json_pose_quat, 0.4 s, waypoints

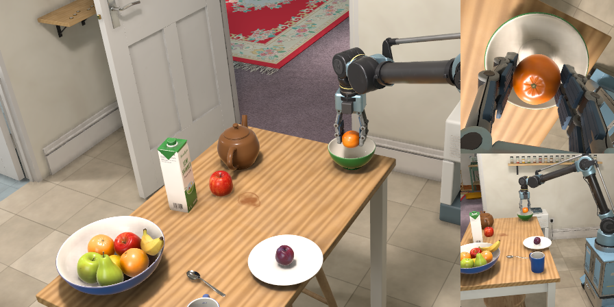R 894 -363 106, 0 -1 -100, -99 -17 0, 57. Camera 134 1250 1169, 52 -67 -52, -83 -55 -12
{"arm": {"position": [0.894, -0.363, 0.106], "rotation": [0.003, 0.765, -0.644, 0.002], "gripper": 0.057}}

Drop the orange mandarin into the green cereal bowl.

{"arm": {"position": [0.894, -0.365, 0.063], "gripper": 0.054}}
